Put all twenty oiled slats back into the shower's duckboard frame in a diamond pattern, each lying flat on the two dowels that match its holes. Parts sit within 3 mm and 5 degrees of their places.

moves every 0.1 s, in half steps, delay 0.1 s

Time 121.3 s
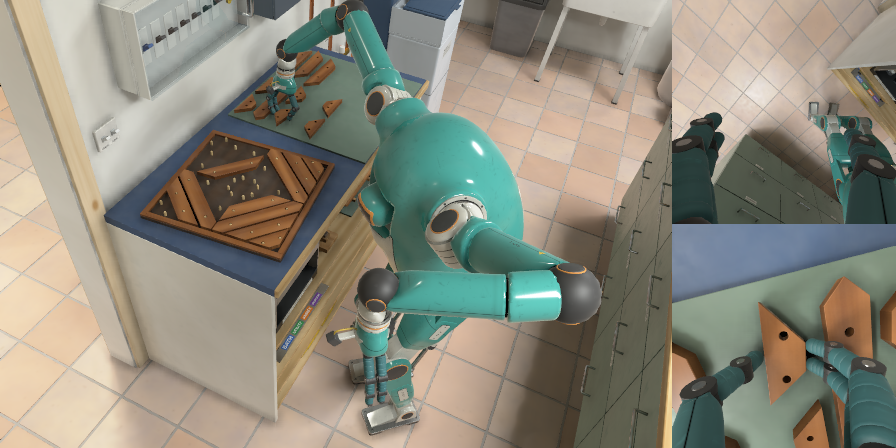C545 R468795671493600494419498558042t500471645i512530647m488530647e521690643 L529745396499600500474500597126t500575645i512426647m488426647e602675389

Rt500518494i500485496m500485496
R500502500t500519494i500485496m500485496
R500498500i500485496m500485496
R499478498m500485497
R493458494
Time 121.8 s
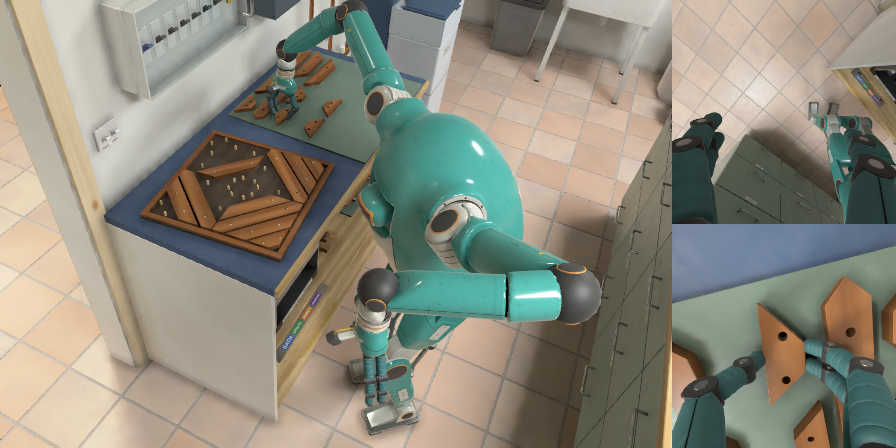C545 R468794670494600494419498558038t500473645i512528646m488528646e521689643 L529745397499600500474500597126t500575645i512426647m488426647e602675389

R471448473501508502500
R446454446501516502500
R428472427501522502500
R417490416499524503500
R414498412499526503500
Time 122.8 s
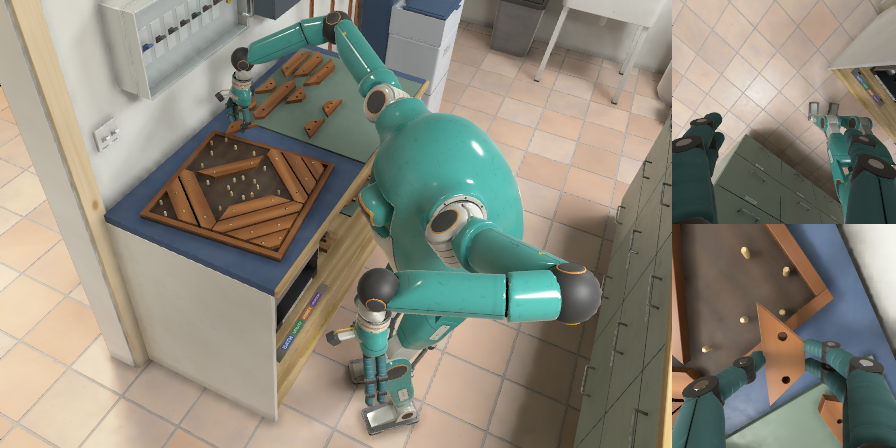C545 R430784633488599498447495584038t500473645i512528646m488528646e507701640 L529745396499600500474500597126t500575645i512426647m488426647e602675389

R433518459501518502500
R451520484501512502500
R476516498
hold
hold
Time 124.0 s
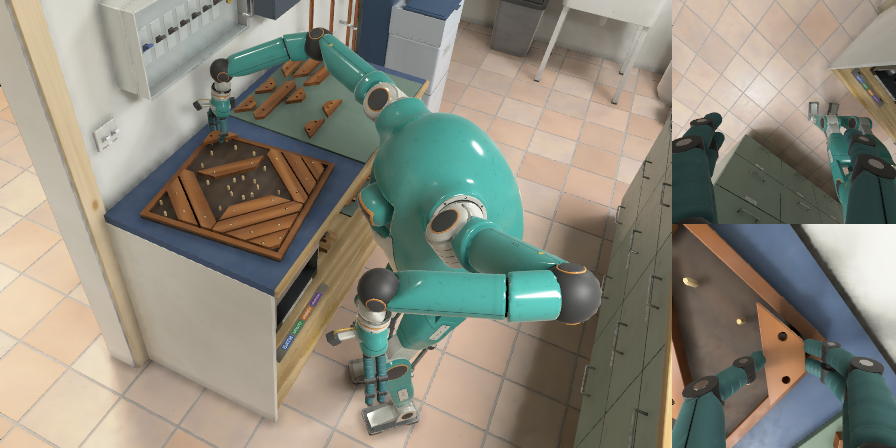C545 R419788628486599500455494589038t500473645i512528646m488528646e498709636 L529745396499600500474500597126t500575645i512426647m488426647e602674389

hold
R502502499500502500500
R501506497500504500500
R501510497502506499500
R499512498
R500512500
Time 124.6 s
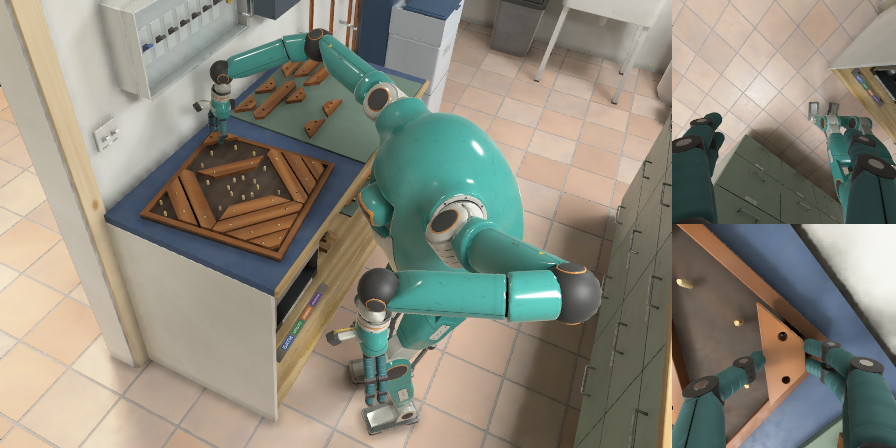C545 R419790627487599501458494591038t500473645i512528646m488528646e498710635 L529745396499600500474500597126t500575645i512426647m488426647e602674389

R500510500
R500510500
R500510500
R500508500
hold
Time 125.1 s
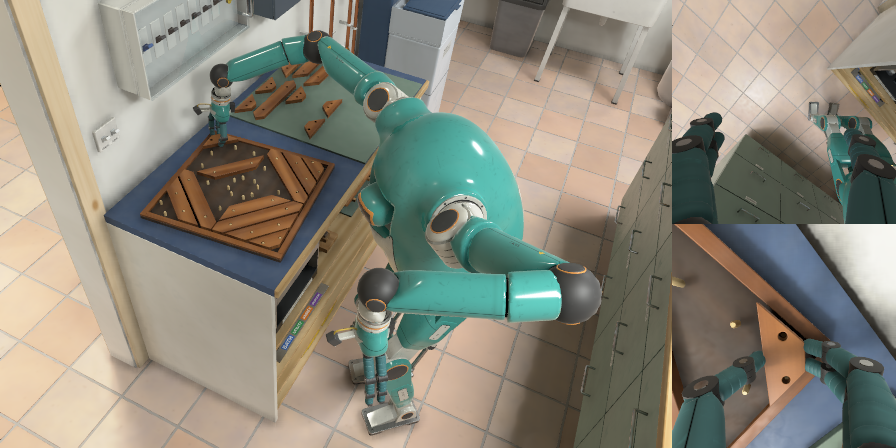C545 R419792627487599501458493591038t500472645i512528646m488528646e497711635 L529745396499600500474500597126t500575645i512426647m488426647e602674389

hold
Rt500513497i500490498m500490498
Rt500504499i500497499m500497499
Rt500499500i500501500m500501500
Rt500498500i500502500m500503500
Rt500497500i500503500m500504501
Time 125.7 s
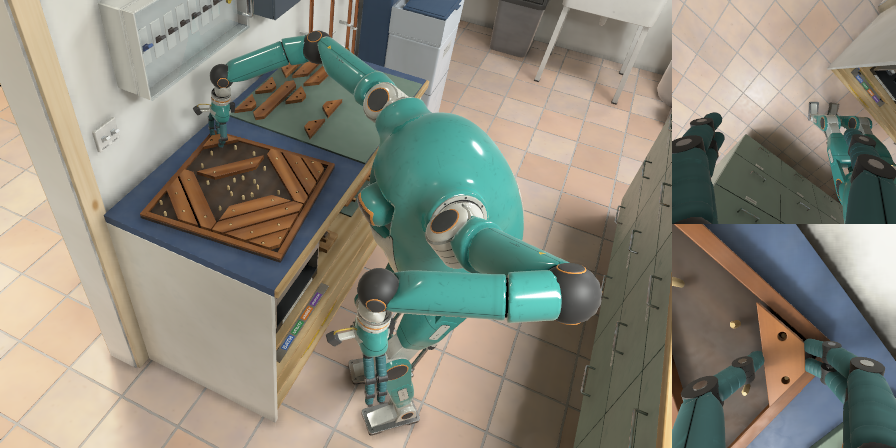C545 R419792627487599501458493591041t500470645i512529646m488528646e497711635 L529745396499600500474500597126t500575645i512426647m488426647e602675389

Ri500503500
Rm500504501
Rm500505501
R503500501m500506501
R506482498
R517464500500498500500m500506501
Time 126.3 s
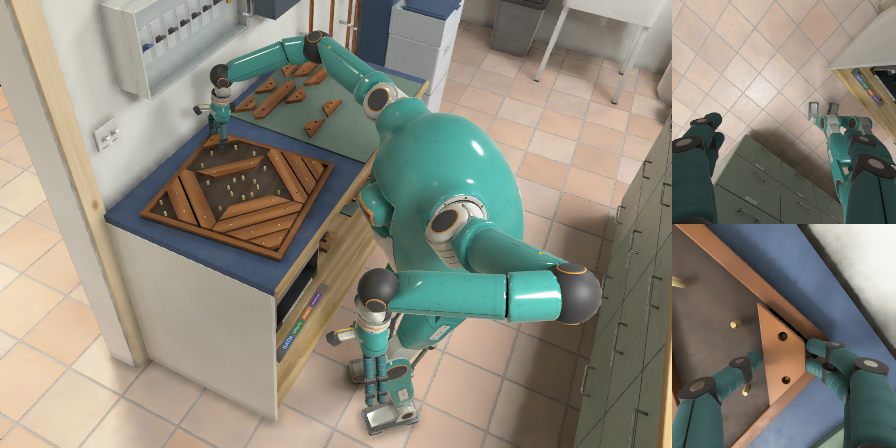C545 R419792627487599501458493591046t500468645i512532646m488531646e498710635 L529745396499600500474500597126t500575645i512426647m488426647e602675389

R542456510499490498500t500499500m500502500
R569464530499482496500m500499500
R579478558500476494500t500498501
R581490579500472494500
R578498588500470494500i500501500
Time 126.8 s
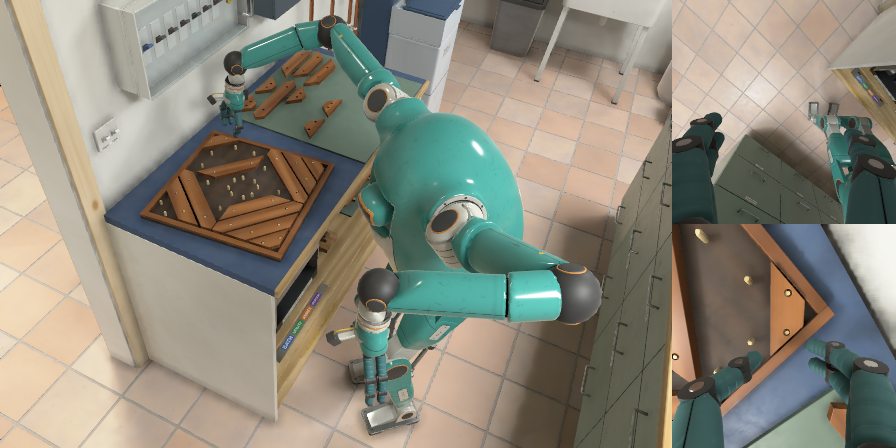C545 R434783636489599500445494584049t500467645i512532646m488534647e512697641 L529745396499600500474500597126t500575645i512426647m488426647e602674389

R577500591500470494500
R577500593502470495500
R577498593502470495500
R577498593502470495500
R574500590502472495500
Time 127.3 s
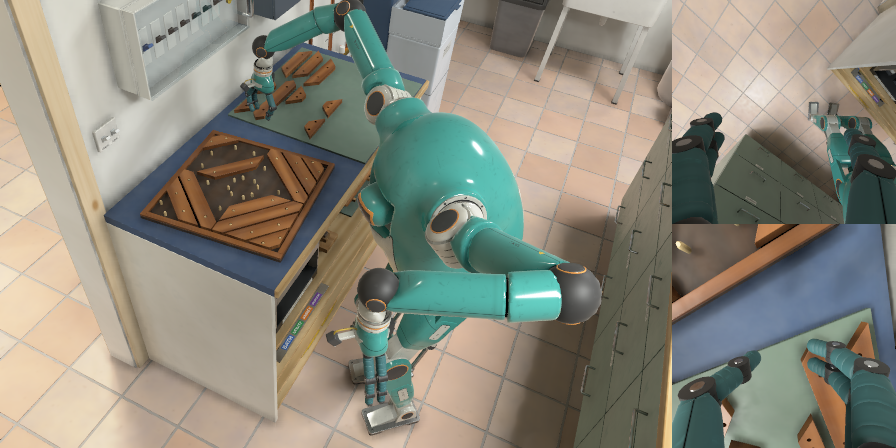C545 R455783660494600499424496565050t500466646i512533646m488533647e521686642 L529745396499600500474500597126t500575645i512426647m488426647e602674389

R573500586504472494500
R565502578504474494500
R550506560503480497500
R534510541501488497500
R518506521
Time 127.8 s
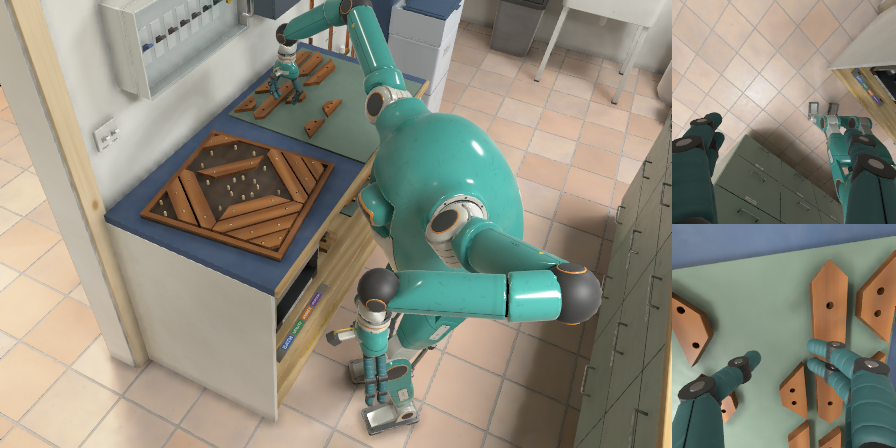C545 R472784680498600501412498547050t500466646i512533646m488533647e523685642 L529745396499600500474500597126t500575645i512426647m488426647e602674389

R507502506
hold
R500500500500498500500
hold
R500500500500500500500
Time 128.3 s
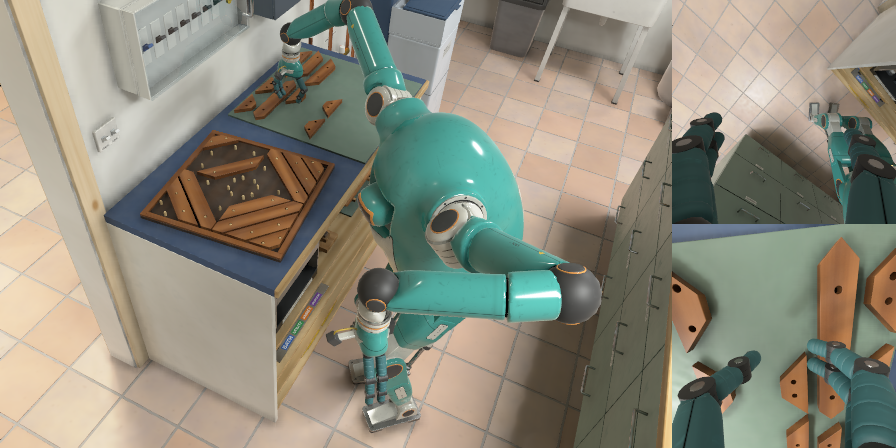C545 R473785682498600501411498546050t500466646i512533646m488533647e523685642 L529745396499600500474500597126t500575645i512426647m488426647e602674389

R499500498 B500499500
B497497500
B493492500
B488486501
B484481501
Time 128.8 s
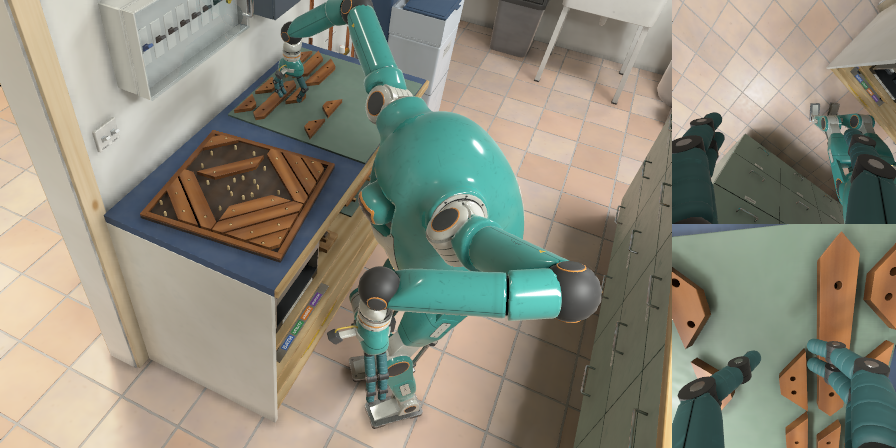C545 R475784685498600501411498546050t500466646i512533646m488533647e525685646 L531745400499600500474499597126t500575645i512426647m488426647e604675393

B480476501
R501502502 B477472501
B474469502
B472467502
B471465502
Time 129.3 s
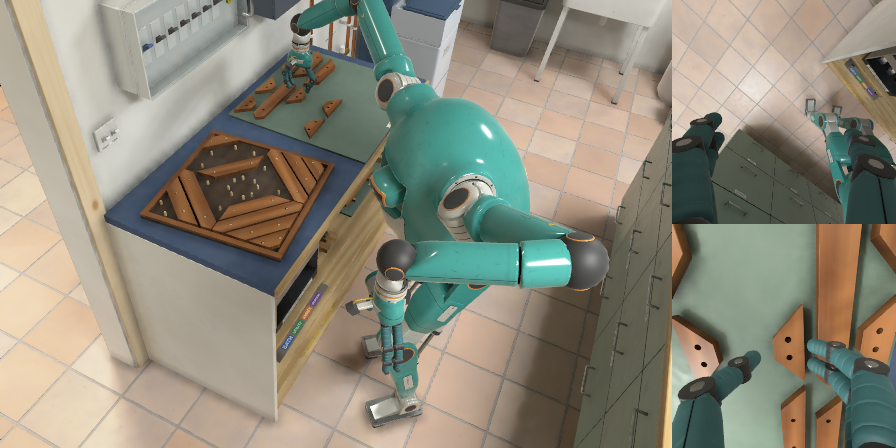C545 R482785703498600501411498545050t500466646i512533646m488533647e533685663 L540745418499600500474500596126t500575645i512426647m488426647e613675411

B470463502
B469463502
B470464502
B471466502
B473468502
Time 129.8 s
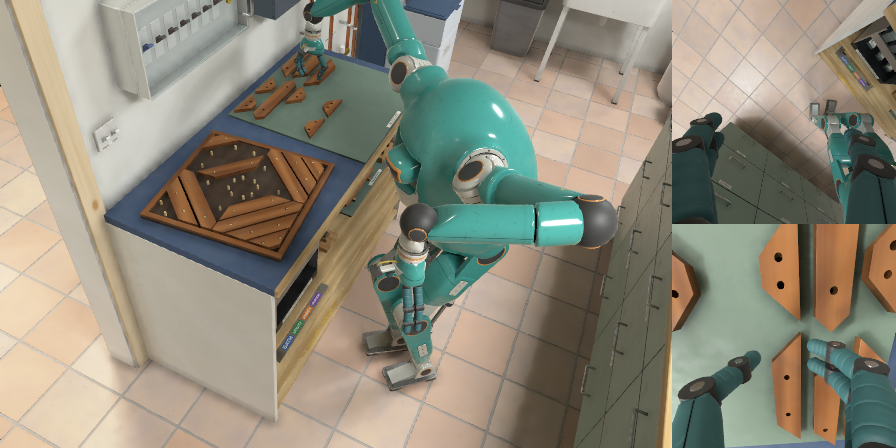C545 R492785725498600500411498545050t500466646i512533646m488533647e542685686 L551745441499600500473500596126t500575645i512426647m488426647e625674434

B476471502
B480475501
B483479501
B487484501
B491489501
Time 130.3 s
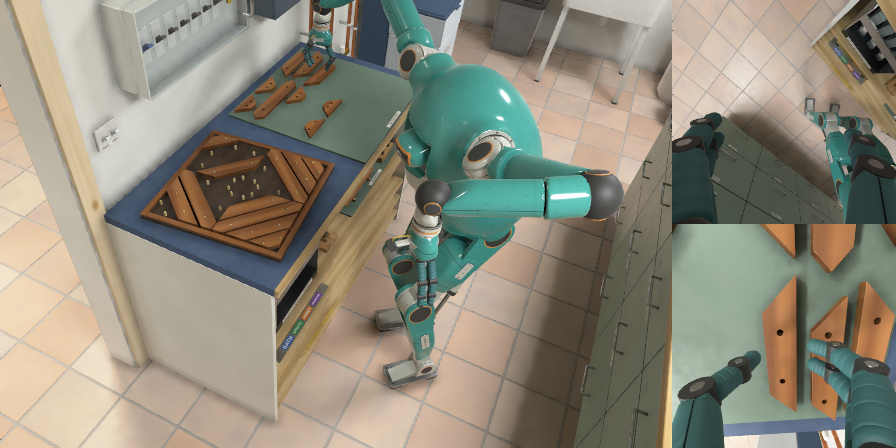C545 R498785740498600500410498544050t500466646i512533646m488533647e548685701 L559745456499600500472500596126t500575645i512426647m488426647e632674449

B496495500
hold
hold
hold
hold
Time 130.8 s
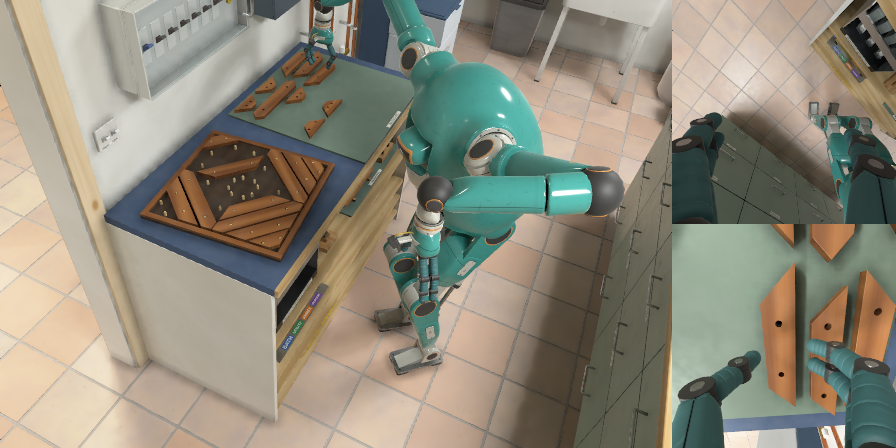C545 R498785741498600501410498544050t500466646i512533646m488533647e549685702 L559745457499600500472500596126t500575645i512426647m488426647e633674451

R508504510
R514508516500502500500
R513520512
R507532508
R503524503
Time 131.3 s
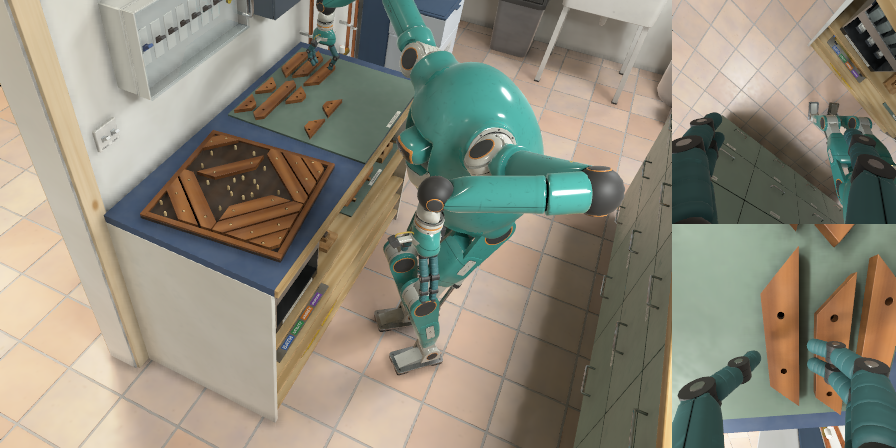C545 R501789743498600500411498545050t500466646i512533646m488533647e548687703 L559745457499600500472500596126t500575645i512426647m488426647e633674451

hold
R500500500
hold
R500502500
R501510497
R500518494
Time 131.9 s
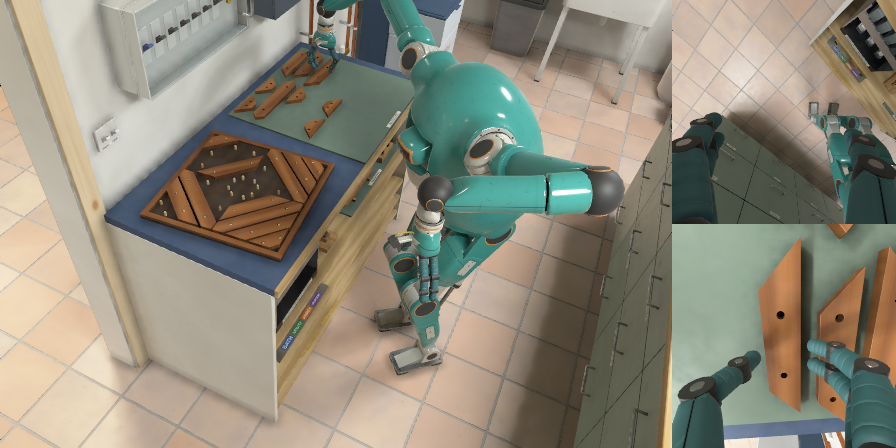C545 R501791743498600501411498545050t500466646i512533646m488533647e548688703 L559745457499600500472500596126t500575645i512426647m488426647e633674451

R500518496
R499516498
R502514499
R502510499
R502506499
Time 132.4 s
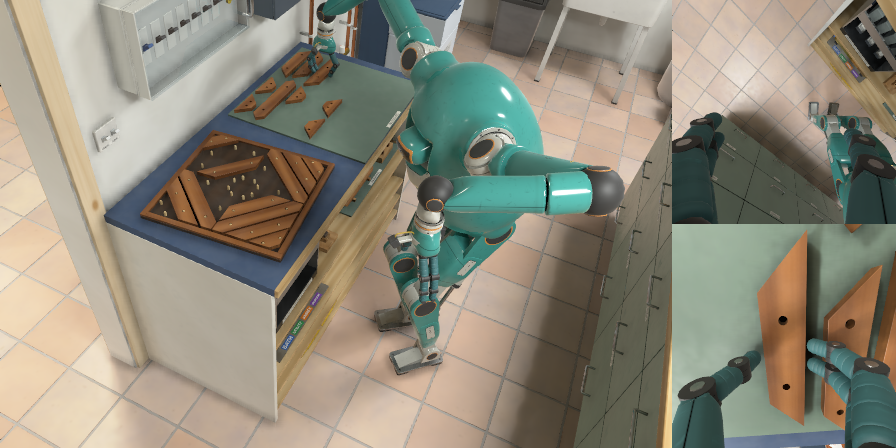C545 R501795743498600501411498545050t500466646i512533646m488533647e547690703 L559745457499600500472500596126t500575645i512426647m488426647e633674451

hold
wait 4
R499498498
hold
R499500498
hold
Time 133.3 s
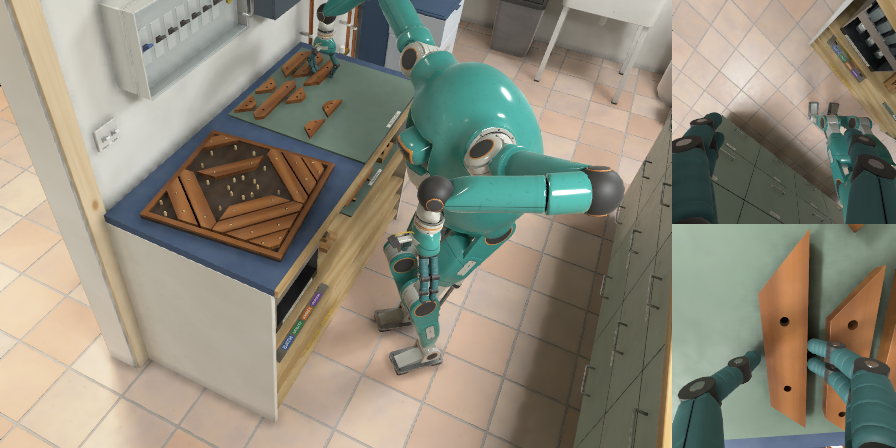C545 R501795742498600501411498545050t500466646i512533646m488533647e547690703 L559745457499600500472500596126t500575645i512426647m488426647e633674451

hold
Rt500505500i500497501m500496500
Ri500490501m500490500
Rt500506500m500495500
Rt500506500i500494500m500495500
Rt500506498i500498498m500498499
R500500500t500513496i500492497m500492498
Rt500520493i500486495m500486496
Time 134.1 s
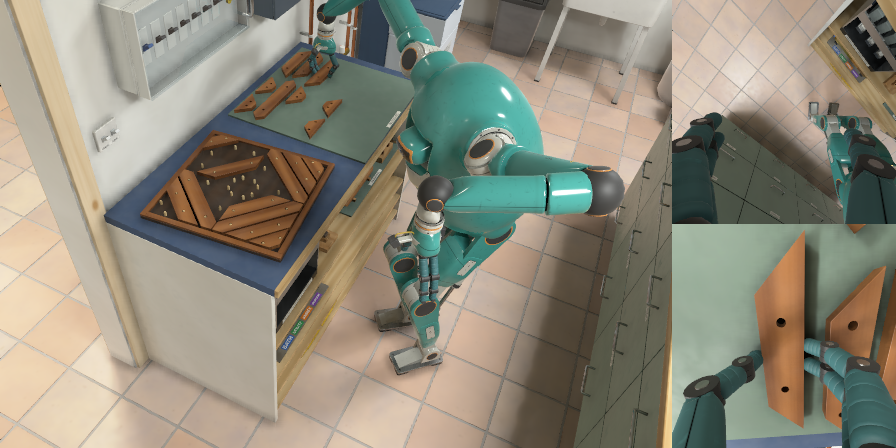C545 R501795742498600500411498545040t500471646i512528647m488528647e547690703 L559745457499600500472500596126t500575645i512426647m488426647e633674451

Rt500520493i500484495m500484495
R500496500i500483496
R499476498i500484496m500484496
R495454491500498500500
R477448462500480500500t500520494
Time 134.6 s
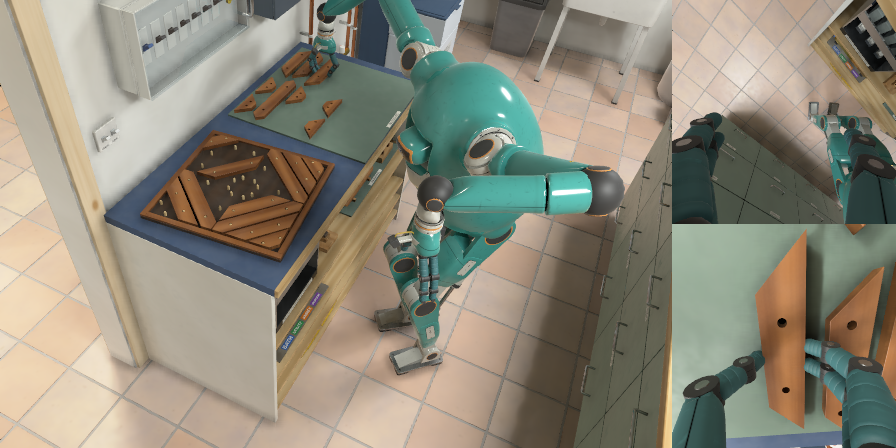C545 R501792742498600501411498545038t500472645i512528646m488528646e548687703 L559745457499600500472500596126t500575645i512426647m488426647e633674451

R457456431499462498500
R445474410499448498500
R439490399499442498500
R435498394499440498500
R435500394499440498500
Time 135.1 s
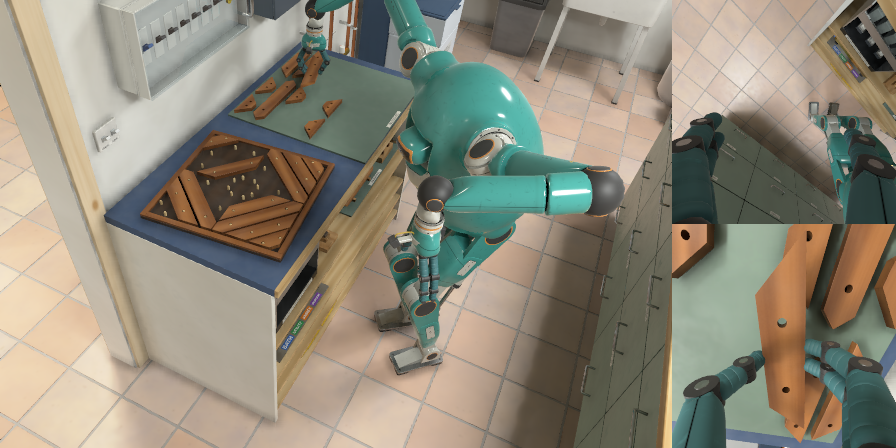C545 R488784721499600500400499505038t500472645i512528646m488528646e548685702 L559745457499600500472500596126t500575645i512426647m488426647e633675451

R436500391499440498500
R437502393501440497500
R435502394501440497500
R437502393499440498500
R437500393499440498500
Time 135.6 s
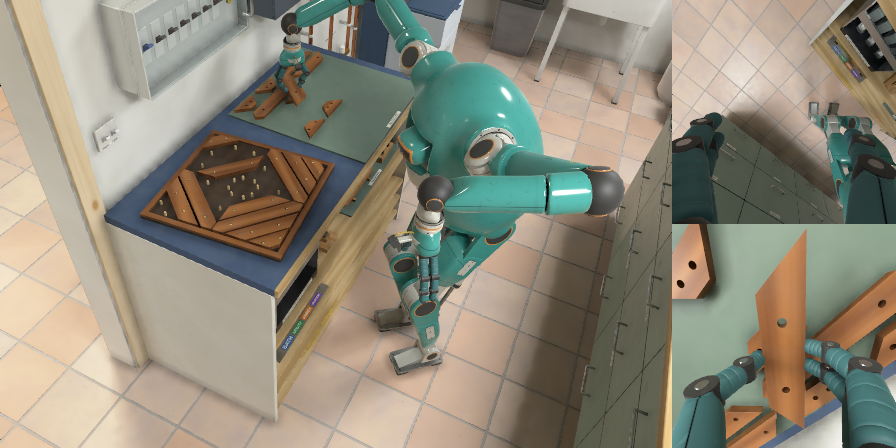C545 R471784692501600501413502451038t500472645i512528646m488528646e537697701 L559745457499600500472500596126t500575645i512426647m488426647e633675451

R437500393502440499500
R435500394502440499500e428554463
R435500394500440500500
R437500393500440500500
R437502393502440499500
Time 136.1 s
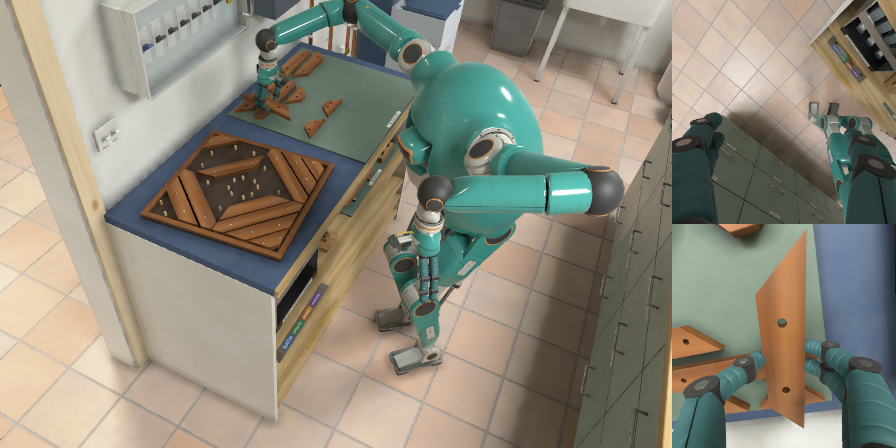C545 R454784664501600503453503412038t500472645i512528646m488528646e518712691 L559745457499600500472500596126t500575645i512426647m488426647e633675451

R437500393503440501500
R437500393503440501500
R437502393503440501500
R437502393503440501500
R440504401501442502500
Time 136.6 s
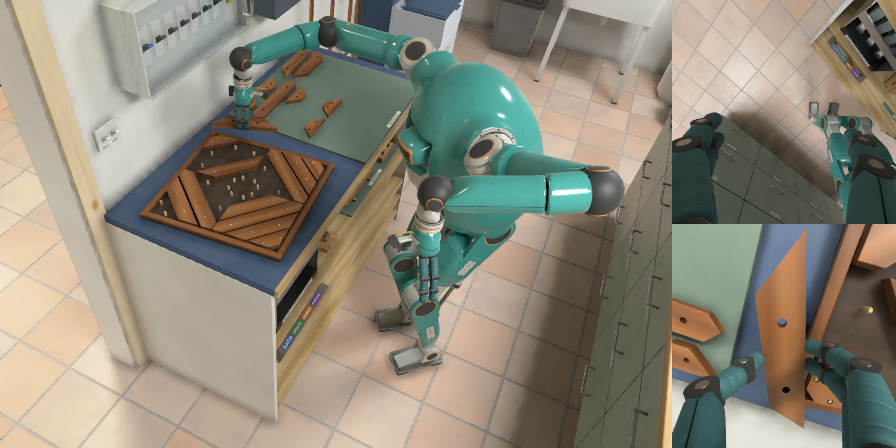C545 R436784635499600505507505400038t500472645i512528646m488528646e500721667 L559745457499600500472500596126t500575645i512426647m488426647e633675451

R447508409501448502500
R459516430501460502500
R472520453501474502500
R486514480501486502500
hold
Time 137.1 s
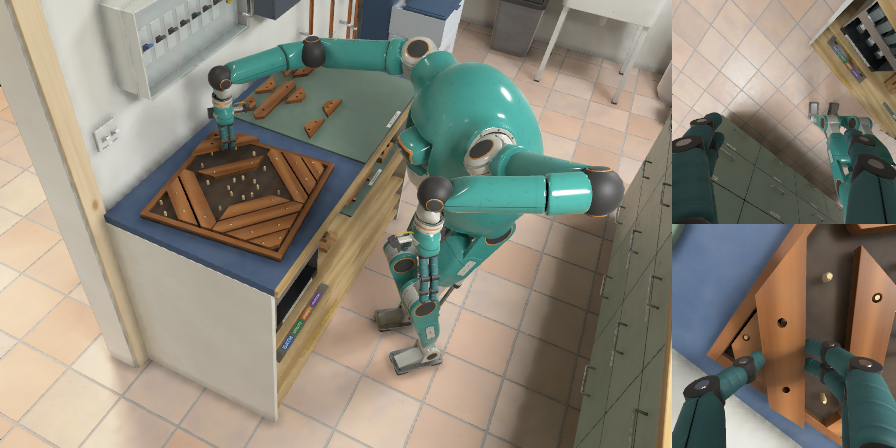C545 R425787616497600505543506410038t500472645i512528646m488528646e493724648 L559745457499600500472500596126t500575645i512426647m488426647e633675451

hold
hold
R500502500
R500506500
R501508502500502500500
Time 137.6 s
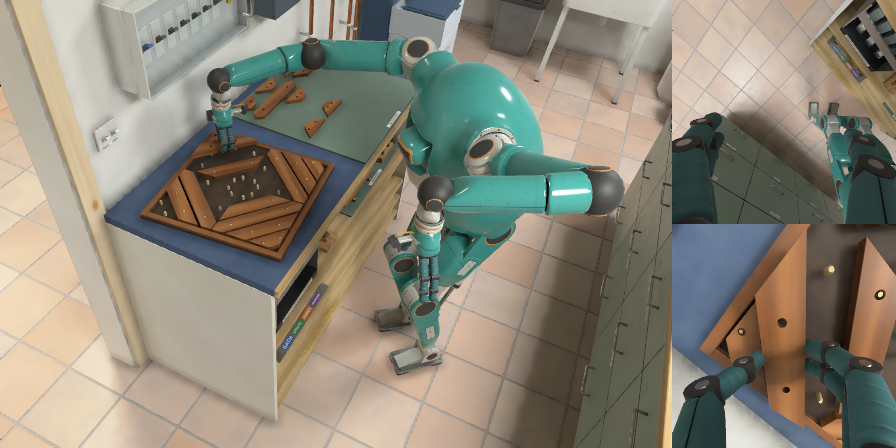C545 R425788616496600505544506410038t500472645i512528646m488528646e494724648 L559745457499600500472500596126t500575645i512426647m488426647e633675451

R501510502
R501510502
R500510500e496496495
R500508500
R500504500500500500500
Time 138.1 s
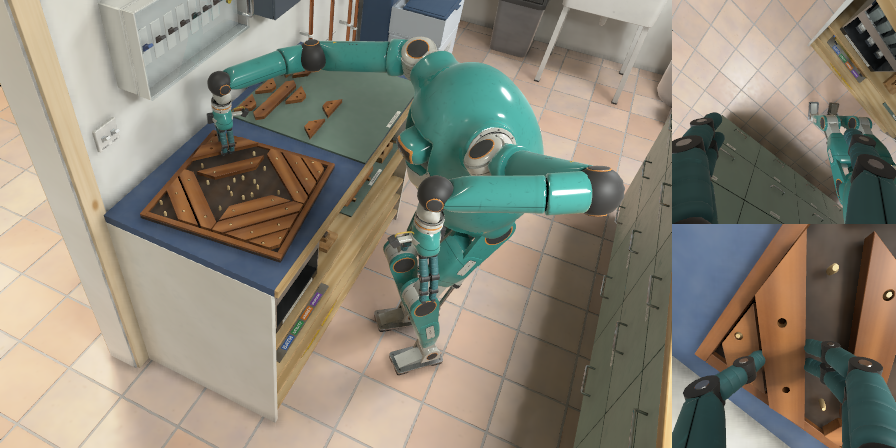C545 R425790616496600505543506410038t500472645i512528646m488528646e494724648 L559745457499600500472500596126t500575645i512426647m488426647e633674451

hold
hold
R500500500500500500500
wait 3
Rt500515496i500488497m500488497
Rt500505499i500496499m500496499
Rt500499500i500501500m500501500
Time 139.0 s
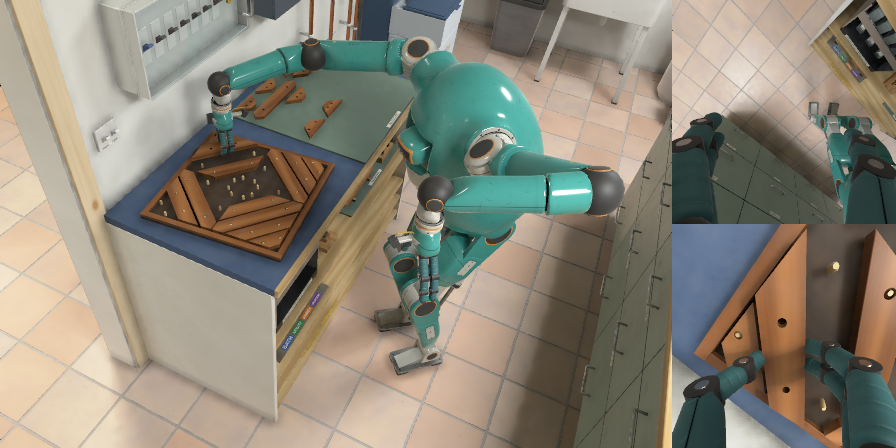C545 R425790616496600505543507410039t500472645i512528646m488528646e494724648 L559745457499600500472500596126t500575645i512426647m488426647e633674451

Rt500498500i500502500m500502500
Rt500497500i500503500m500503500
Rt500496500i500504500m500504500
hold
Ri500502500m500502500
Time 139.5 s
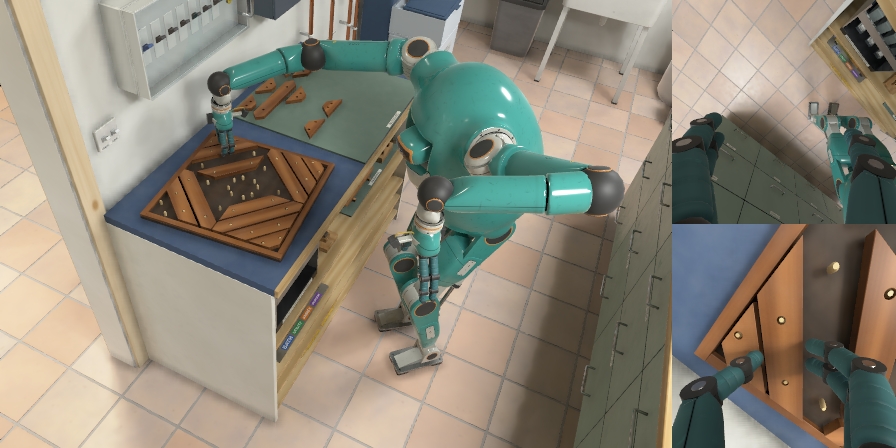C545 R425790616496600505543506410048t500467645i512532647m488532647e494724648 L559745457499600500472500596126t500575645i512426647m488426647e633674451

R501498502
R505482507499500498500
R513466517499498498500
R531466548499490498500
R554480582499484498500
R566492603497478497500
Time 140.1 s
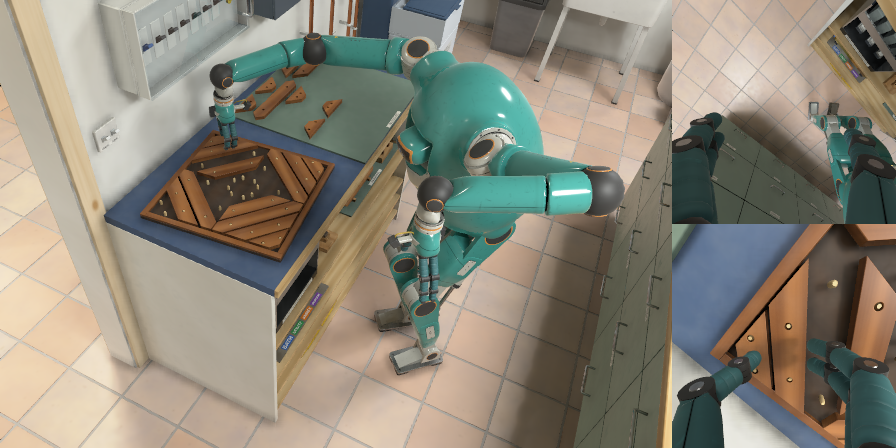C545 R430785623497600505548506412049t500467645i512533647m488533647e498721662 L559745457499600500472500596126t500575645i512426647m488426647e633674451

R570498608497474497500
R573500610497474497500
R573498610497474497500e573460594
R571498610498474494500e574450579
R571500610498476494500e574450566
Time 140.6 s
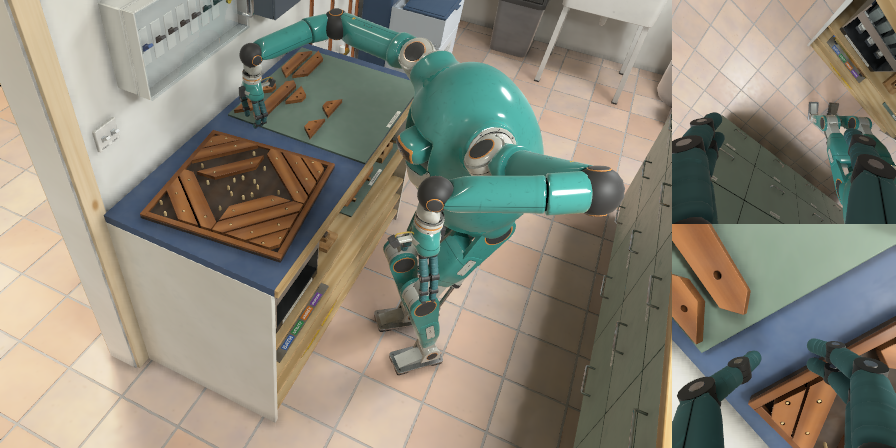C545 R449784652497600502567503426049t500467645i512533647m488533647e517712690 L559745457499600500472500596126t500575645i512426647m488426647e633674451

R573502610499476496500
R570498608499474496500
R570498608499474496500
R570502608499474496500
R569508605499476496500
